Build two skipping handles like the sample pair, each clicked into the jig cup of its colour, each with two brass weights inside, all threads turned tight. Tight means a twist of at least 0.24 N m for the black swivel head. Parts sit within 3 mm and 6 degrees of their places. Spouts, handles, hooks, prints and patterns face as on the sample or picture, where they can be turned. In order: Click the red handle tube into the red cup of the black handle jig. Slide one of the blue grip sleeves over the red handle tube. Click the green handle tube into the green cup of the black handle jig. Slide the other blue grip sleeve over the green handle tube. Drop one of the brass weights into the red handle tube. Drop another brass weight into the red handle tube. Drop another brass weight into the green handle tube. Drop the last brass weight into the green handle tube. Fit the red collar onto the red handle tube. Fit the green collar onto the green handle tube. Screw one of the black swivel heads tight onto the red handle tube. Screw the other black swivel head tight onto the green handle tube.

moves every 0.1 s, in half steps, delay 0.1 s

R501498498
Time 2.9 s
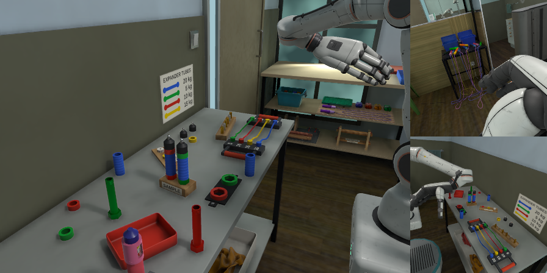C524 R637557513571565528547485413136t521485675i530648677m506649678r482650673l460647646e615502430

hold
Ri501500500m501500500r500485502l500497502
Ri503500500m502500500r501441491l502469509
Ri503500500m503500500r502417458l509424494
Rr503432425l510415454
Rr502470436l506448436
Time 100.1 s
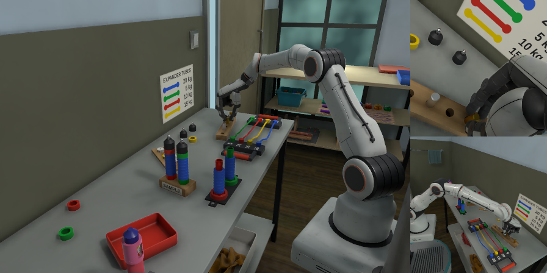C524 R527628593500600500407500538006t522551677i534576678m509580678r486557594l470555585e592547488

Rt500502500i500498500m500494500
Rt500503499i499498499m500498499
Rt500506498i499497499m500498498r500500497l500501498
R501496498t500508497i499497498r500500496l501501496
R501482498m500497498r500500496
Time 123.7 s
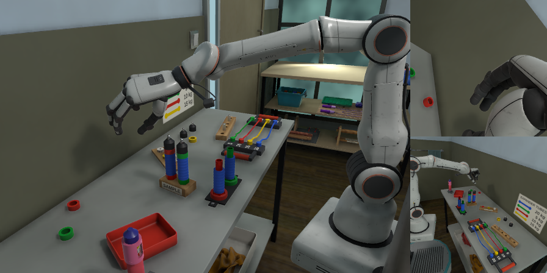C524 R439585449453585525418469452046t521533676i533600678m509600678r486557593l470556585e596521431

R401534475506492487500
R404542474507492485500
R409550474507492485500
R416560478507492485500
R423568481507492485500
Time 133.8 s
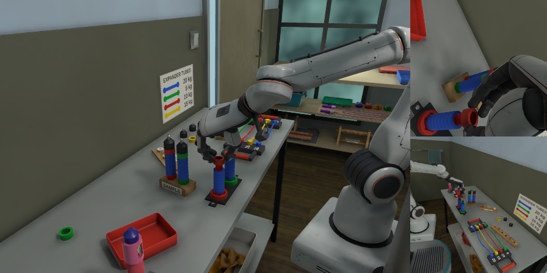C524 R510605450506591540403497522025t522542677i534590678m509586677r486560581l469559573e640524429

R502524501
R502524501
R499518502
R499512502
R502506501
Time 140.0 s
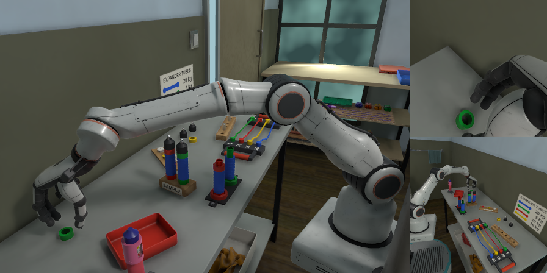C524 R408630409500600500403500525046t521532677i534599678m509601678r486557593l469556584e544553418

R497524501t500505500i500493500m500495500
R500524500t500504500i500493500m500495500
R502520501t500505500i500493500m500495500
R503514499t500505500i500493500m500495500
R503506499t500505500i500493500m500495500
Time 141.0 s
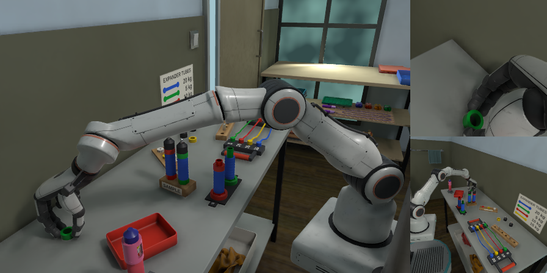C524 R407637409500600500403500525029t521537676i534587678m508589678r486557593l469556584e542555418

R504482502
R505464502m500497499r500500496l501501496
R513442506r500500496l501501497
R524430511500504500500t501509498i498493498r500501496l501501497
R541420521500508500500r500501496l501501497
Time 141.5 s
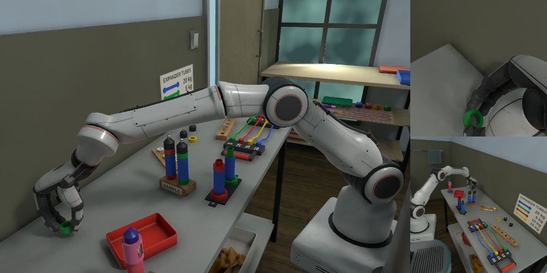C524 R409628410500600500403500526027t521540677i535586679m509589678r486557587l470557579e546550419

R559416531500512500500t501510498m500496499r500501496l500501497
R571420538500516500500t502511497m500496498r500501496l500501497
R576428541501520498500r500501496l500501497
R580436542501524498500i498492497l500501497
R583440544501526498500r499502498
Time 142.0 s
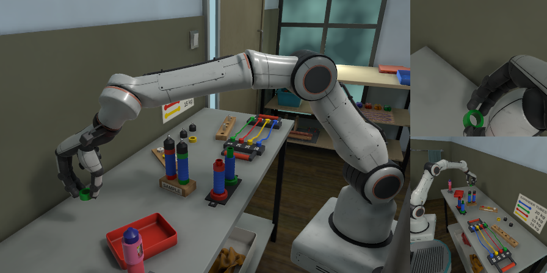C524 R425608419498600500408499540026t521540676i534586679m509589677r486559581l469559574e564534422

R588442548501526498500
R590446549502526496500
R588452548500528496500
R590456549500528496500
R593460551502526496500
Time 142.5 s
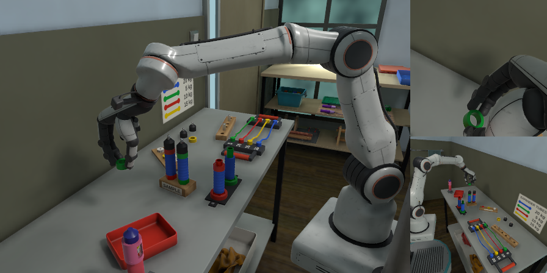C524 R449594432498600500421499562026t521540676i534586678m509589677r486560580l469560572e585524425

R592462550502526496500
R593464551502526496500
R593468551502526496500
R597474552502526496500
R596478554502528496500
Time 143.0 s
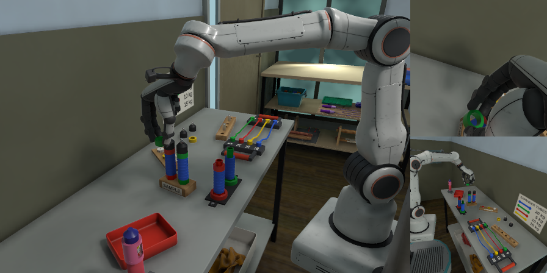C524 R476584447498600500441499580026t521540676i534586678m509589677r486560580l469560572e605520427

R596484554502528496500
R598488555500526496500
R598496555500526496500
R596506554502526496500
R593522553502524496500
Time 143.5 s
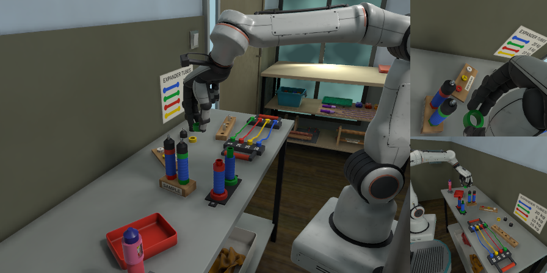C524 R502582461498600500462499593026t521540676i534586678m509589677r485560580l469560572e624521427

R588536548502520496500
R569552537502512496500
R549562528501508498500
R528560517501506498500
R516552507
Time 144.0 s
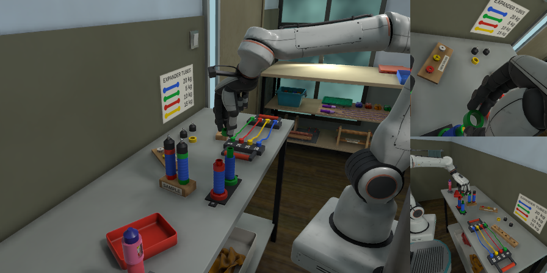C524 R518594470499600500473500596026t521540676i534586678m509589677r485560580l469560572e635523424

R507538503
R502526501
hold
hold
R502500501
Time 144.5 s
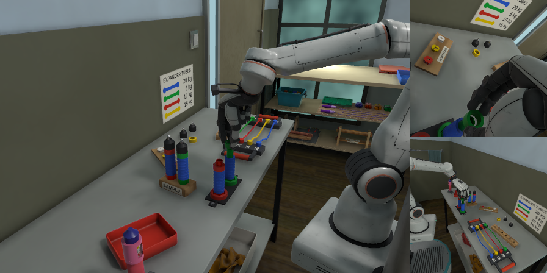C524 R519602470499600501473499596026t521540676i534586678m509589677r485560580l469560572e635523424

hold
hold
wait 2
R499500502
hold
hold
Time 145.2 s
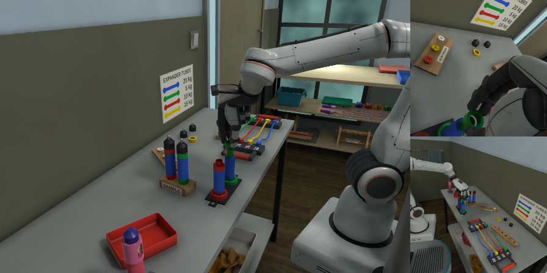C524 R519602470499600501473499596026t521540676i534586678m509589677r485560580l469560572e634523424

hold
R504502502499500502500
R504506502498500504500
R504506502
R503504503i499493498m500497499r500501499
R502506505
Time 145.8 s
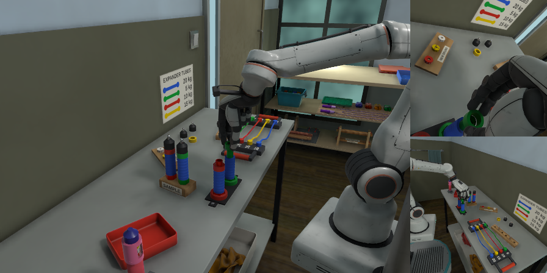C524 R520603471498600500473499596026t521540676i534586678m509589677r486560580l469560572e636523423

R502510505
R502510501
R501508498
R500504500
hold
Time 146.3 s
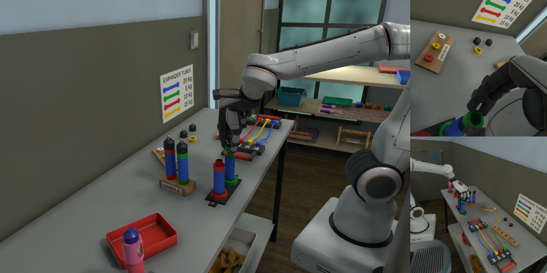C524 R520606471498600500473499596026t521540676i534586679m509589677r486561580l469560572e635523423

R502500501
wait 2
R500508500
R500516500
R502524501
R502524501
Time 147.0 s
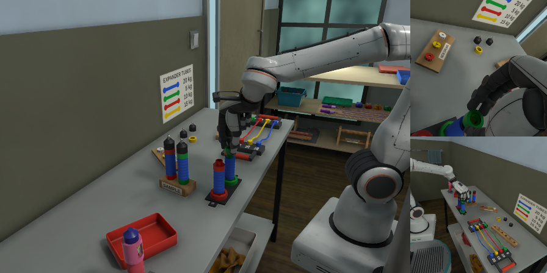C524 R520609471498600500473499596026t521540676i534586679m509589677r486561580l469560572e634523424

R502520501
R499512502
R502506501
R502506501
hold
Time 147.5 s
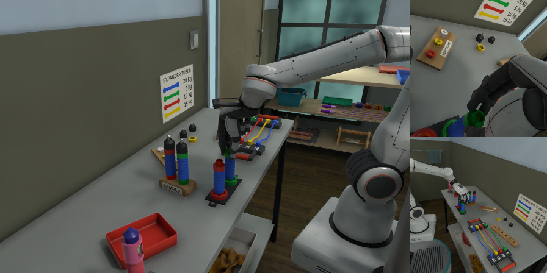C524 R519611471498600500473499596026t521540676i534586678m509589677r486561580l469560572e634522424

hold
R502504501t501508499i499495499m500498500
R502500501t500503500i500498500m500499500
Rt500499500i500501500m500501500
Rt500499500
Rt500498500i500502500m500502500
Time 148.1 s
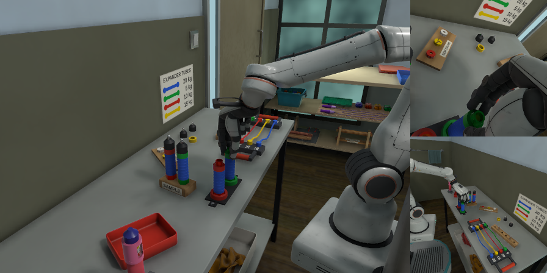C524 R519611471498600500473499596029t521538677i535587679m509590678r486561580l469560572e634523424

Rt500498500i500503500m500503500
R502498501t500495500i500507500m500506500r500499502l500499502
Rt501496500i499509499r500496505
Rt501499500r500497509l501497507
Rt501502500r500499506l501499504
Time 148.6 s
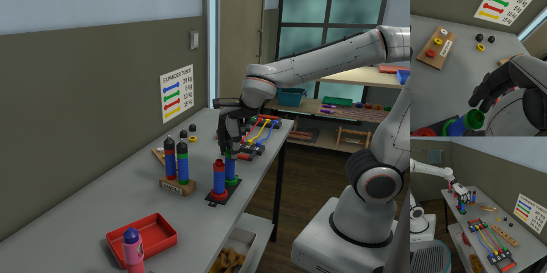C524 R520611471498600500473499596041t521534677i534597678m509596678r486557585l469558576e634523424

R500494500m500501500r500500504l501498507
R500482500r500500503l501499506e500482500
R502464501r500500503l501498504e500464500
R502454501r500500503l500500502e500456500
R502458501r500500503l500500501e500458500
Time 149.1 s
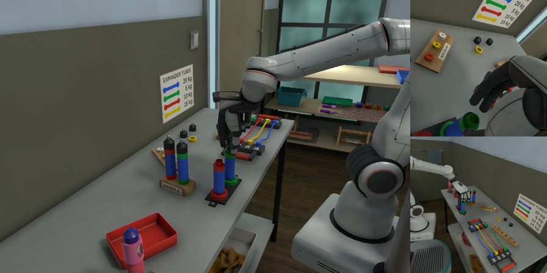C524 R520604471498600500473499596040t521536677i534598678m509597678r486557591l470555583e634516424

R500468500e498462499
R500482500e498476499
hold
hold
hold
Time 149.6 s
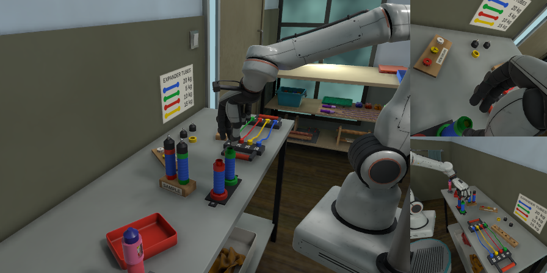C524 R520600471498600500473499596040t521536677i534598678m509597678r486557593l469555584e634511424

hold
R497488512t500498500i500501500m500502500
R490480526500498500500t500493500i500506500m500507500
R481482548500494500500i500506500
R471488568500488500500
R464496585500480500500
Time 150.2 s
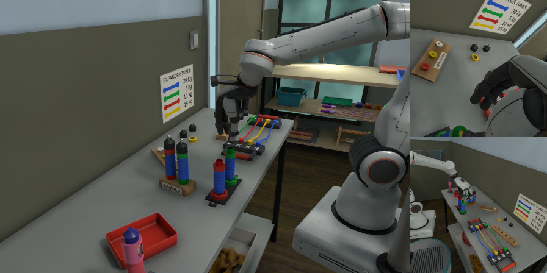C524 R516597478498600500470500595053t521529677i534603678m509604678r486557593l469555584e629510422

R460504594502472501500
R460508594502466501500
R463510587503466503500
R468510580503468503500
R472510573503470503500
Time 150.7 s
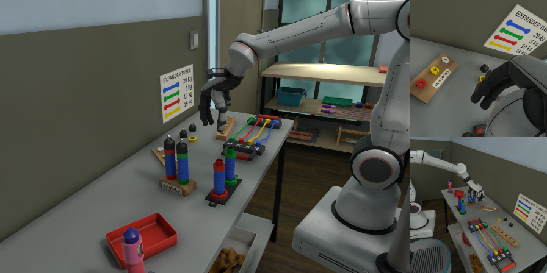C524 R506599502500600498444502583054t521529677i534604678m509604678r486557593l469555584e613509427

R473510569503474503500
R475512565503476503500
R474512563504476502500
R475512561504474502500
R475514561501474503500
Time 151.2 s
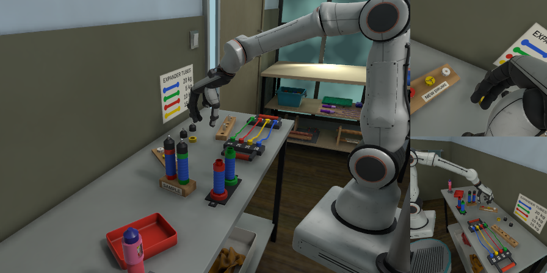C524 R498602520500600499425501566054t521529677i534604678m509604678r486557593l469555584e600510439

R475516561501474503500
R473518565501474503500
R471518568501472503500
R469522574502468501500
R464526580502466501500
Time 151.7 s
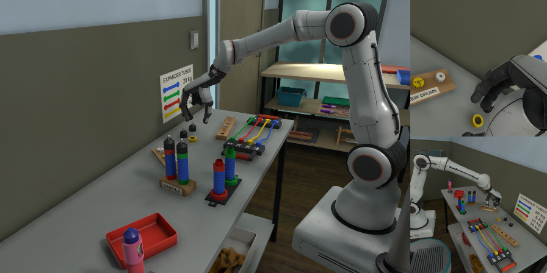C524 R490607538500600499410501544054t521529677i534604678m509604678r486557593l469555584e587518457

R463530582501466503500
R465532583501466503500
R467532577501472503500
R468536571501480503500
R475536557501486503500
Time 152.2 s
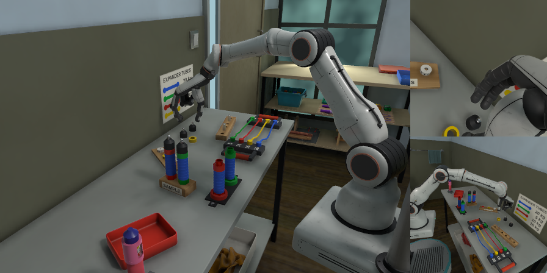C524 R480616561501600499401501515054t521529677i534604678m509604678r486557593l469555584e573538481

R481534542
R489528526501498503500
R493524510
R499514502
hold
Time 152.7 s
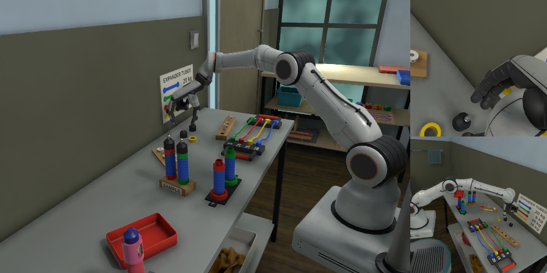C524 R476625569500600499401500510054t521529677i534604678m509604678r486557593l469555584e569548488

R501496498
hold
hold
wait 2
R502498496
hold
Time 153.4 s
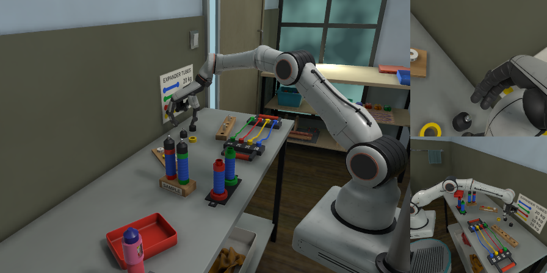C524 R476625569500600499401500510054t521529677i534604678m509604678r486557593l469555584e570548487

hold
hold
R498506499t500507500i500495500m500495500
R495518498
R495532498t500507500i500495500m500495500
R499538497t500505500i500495500m500495500
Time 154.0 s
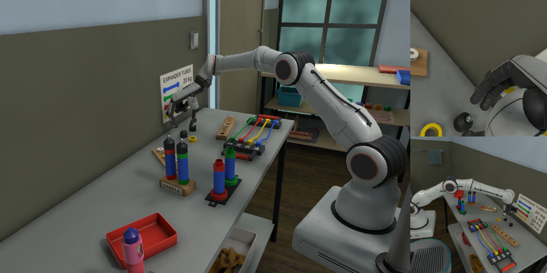C524 R475629569500600499401500510042t521536677i534599678m509599678r486557593l469555584e569549488

R501534498t500504500i500495500m500495500
R501528498t500504500i500495500m500495500
R501520498t500505500i500495500m500495500
R503512499t500505500i500495500m500495500
Rt500501500i500495500m500495500
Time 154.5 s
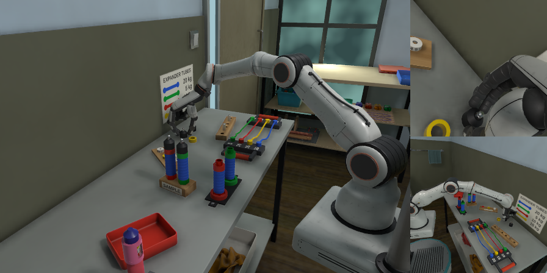C524 R475636568500600499401500510030t522541677i534592678m509592678r486557593l469555584e568550488

Rt500503499i500499500m500500499
Rt500507498i499499499m500499499r500500498l501500498
Rt501512497i499498499m500498499r500500496l501501496
R500496500i499496499m500496499r500500496
R501482498i500495499m500495499r500500496l501501496
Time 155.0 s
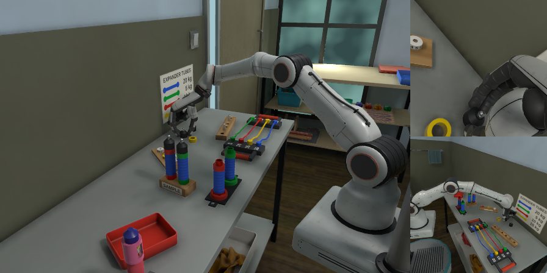C524 R475636569500600499401500510027t522543676i533591678m509592678r486557590l470556581e568551489

R502464496r500500496l501501497
R504442486500498500500m500495498r500501496l501501497
R510432474500494500500r500501496l500501497
R516426450500484500500
R522428431500476500500r499501496l500501497
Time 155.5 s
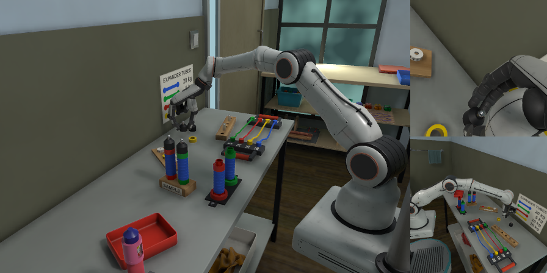C524 R477622563500600500400500505027t522543676i534591678m509591678r486558584l470558576e571543484

R524436421500470500500
R527446420499466497500r500501497l500501497
R526458417499462497500r500502498
R526464417496460498500
R526466417496460498500
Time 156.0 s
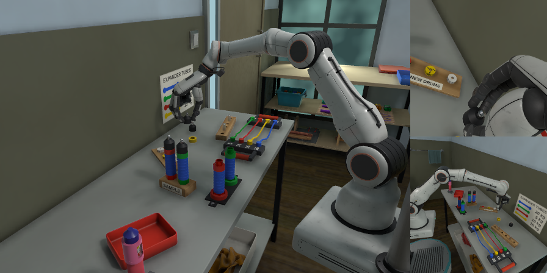C524 R483608541499600501404499473027t522543676i534591678m509591678r486560580l469559572e577530473

R526470417496462498500
R527472416496462498500
R528474414496462498500
R528476414496462498500
R527480416496462498500
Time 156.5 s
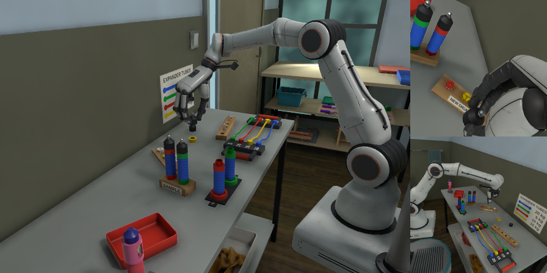C524 R490601521498600501417499444027t522543676i534591678m509591678r486560580l469559572e581523464

R527482416497460497500
R526482413497460497500
R528484414496462498500
R528486414496462498500
R528486414497462497500
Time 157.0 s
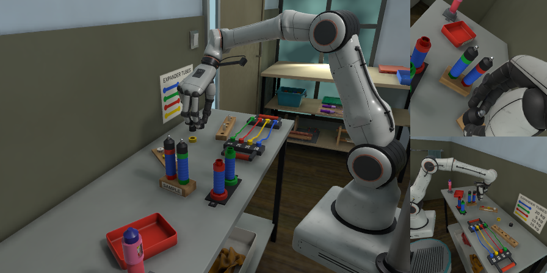C524 R497596496498600500446499416027t522543676i534591678m509591678r486560580l469559572e585517454

R526488413497462497500
R529490412496462498500
R529492412496462498500
R530494408497464497500
R530498404497468497500
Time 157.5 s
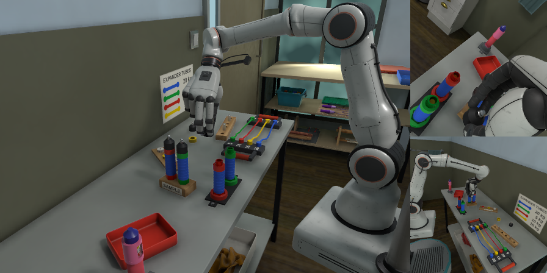C524 R504594474498600500475499403027t522543676i534591678m509591678r486560580l469559572e590513444

R529504410496474498500
R528508418496482498500
R521516435496490498500
R515522452
R509524475
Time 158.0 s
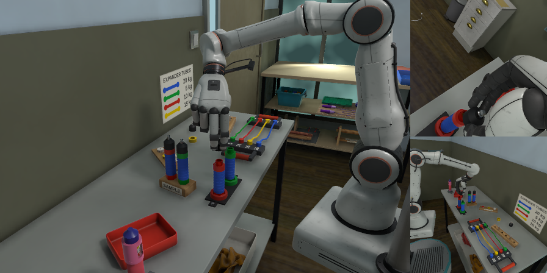C524 R510597453499600499493499400027t522543676i534591678m509591678r486560580l469559572e596511436

R504520491
R503512499498498499500
hold
hold
hold
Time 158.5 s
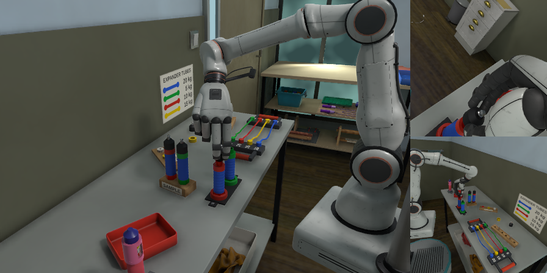C524 R511601450500600498494498400027t522543676i534591678m509591678r486560580l469559572e595511437

hold
hold
R501498503
Rt501508498i499494498r499501499
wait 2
R501504503
R498508504
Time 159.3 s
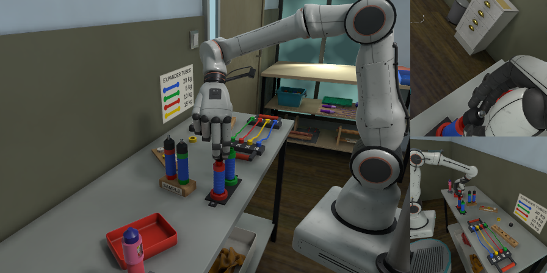C524 R511601451500600498494498400027t522542676i534590678m509591677r485561579l469559572e595511437

R497508501
R499506497
R500506496
R499508497
R500508500
